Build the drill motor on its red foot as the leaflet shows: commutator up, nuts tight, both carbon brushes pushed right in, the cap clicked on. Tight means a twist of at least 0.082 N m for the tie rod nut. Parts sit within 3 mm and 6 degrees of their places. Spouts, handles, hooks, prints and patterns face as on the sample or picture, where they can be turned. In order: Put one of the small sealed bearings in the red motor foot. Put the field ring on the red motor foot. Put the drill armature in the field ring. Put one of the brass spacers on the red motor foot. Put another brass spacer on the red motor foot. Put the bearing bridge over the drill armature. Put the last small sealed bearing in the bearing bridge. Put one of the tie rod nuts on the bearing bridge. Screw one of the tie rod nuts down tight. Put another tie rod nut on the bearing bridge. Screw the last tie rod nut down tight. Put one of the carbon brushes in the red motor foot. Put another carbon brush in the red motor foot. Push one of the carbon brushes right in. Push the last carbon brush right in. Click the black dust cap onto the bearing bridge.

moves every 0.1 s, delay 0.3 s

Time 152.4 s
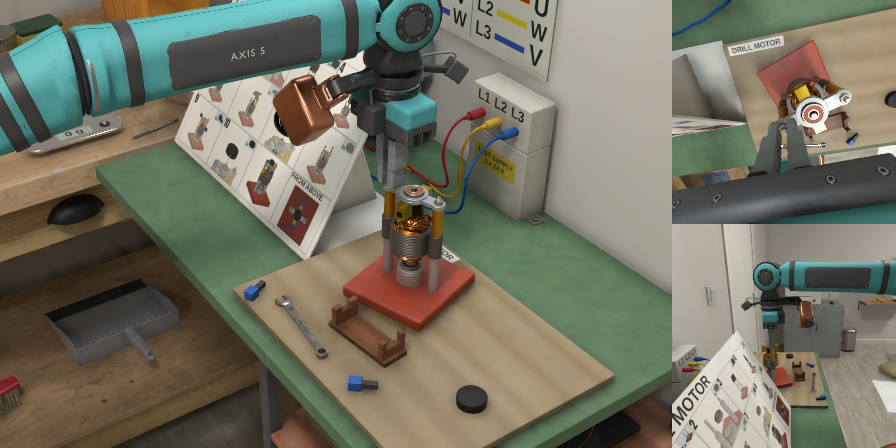C535 R517674520500600500560500420009

hold
R499499500500500500500
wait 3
R499499500500500500510
R499498500500500500506
hold
R500498499501499500500
hold
R499498499500486500500
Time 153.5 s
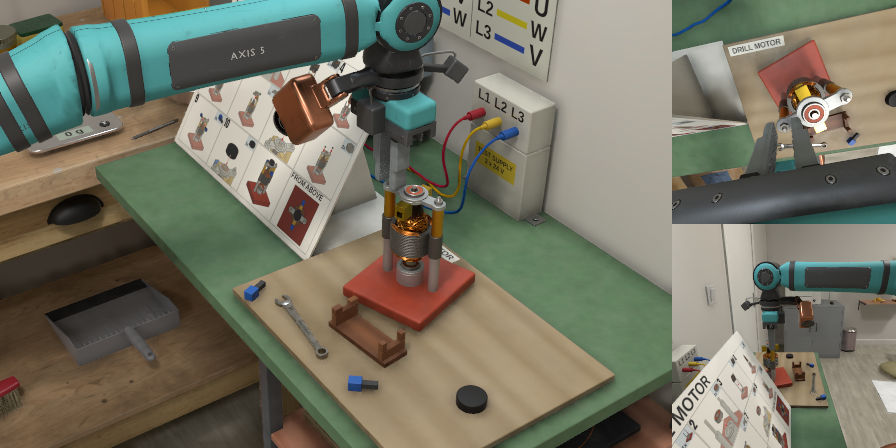C535 R516673521500600500560500420019

R499499499500465500500
R499499500500446500500
R499499500500436500500
R499499500500433499500
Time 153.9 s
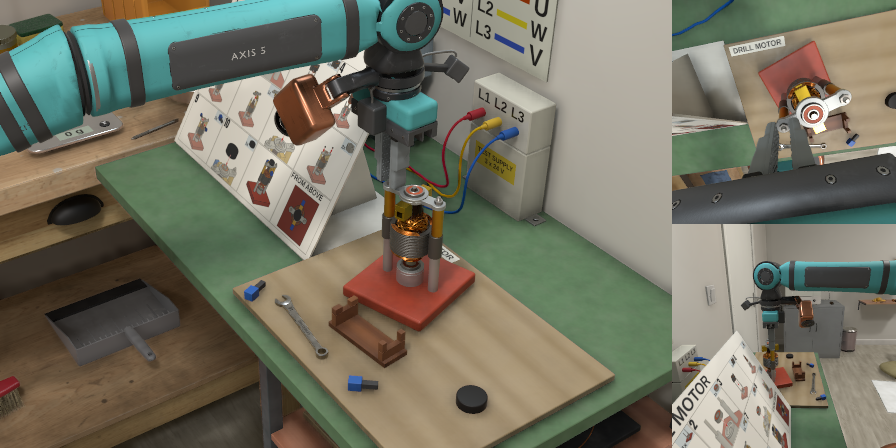C535 R517673520500600500563500422015

R499499499500433499500
R499499499500433500500
R499498499500433500500
R499499500500432500500
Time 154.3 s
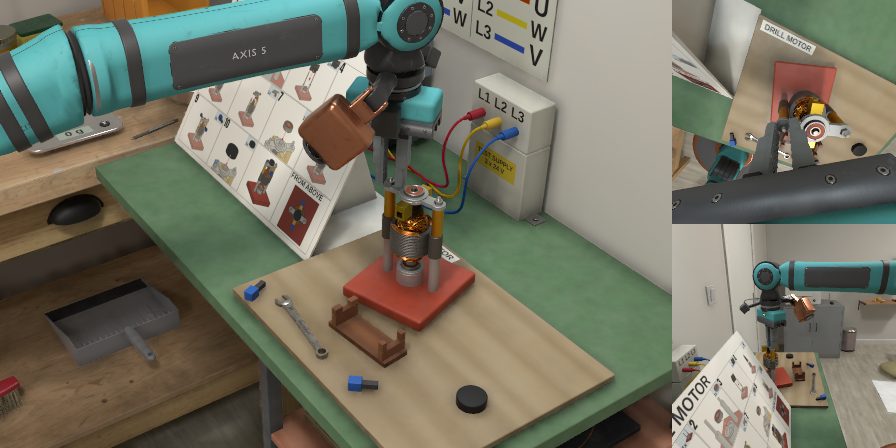C535 R517673521500600500597500478015

R499499500500432499500
R499499500500433499500
R499499499500433499500
R499498499500433500500
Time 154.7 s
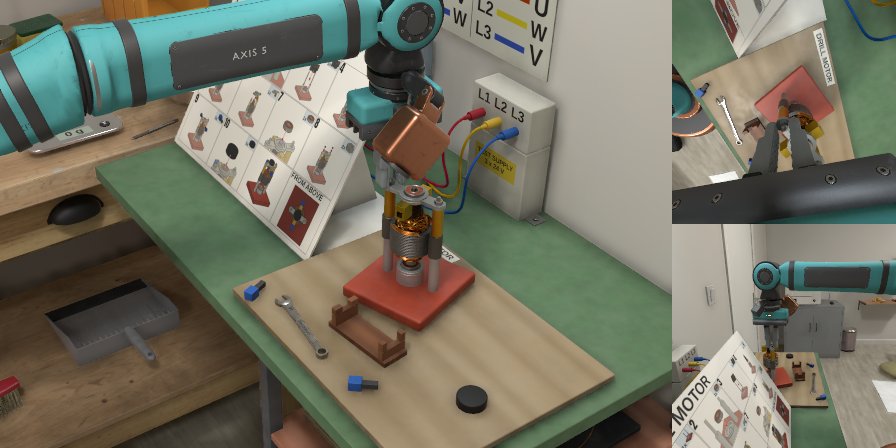C535 R517673520499600500585500553015

R499499499500432500500
R499499500501433500500
R499499500501433500500
R499499500501446500500
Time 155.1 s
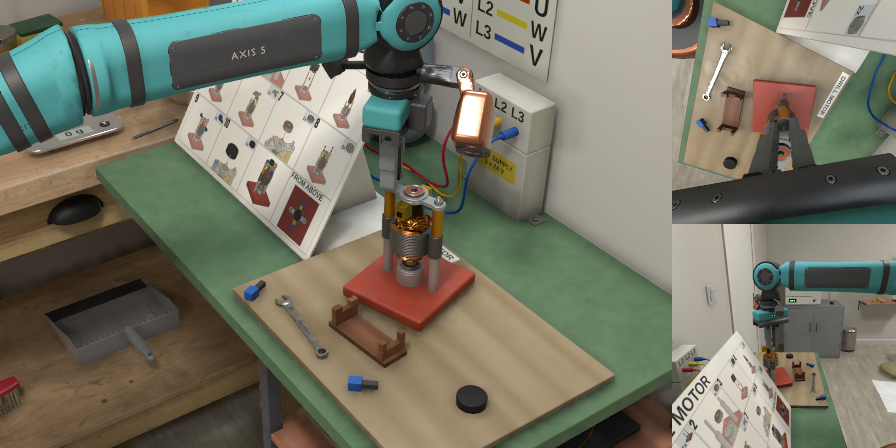C535 R517673520500600500522500597015

R499499499500467500500
hold
hold
hold
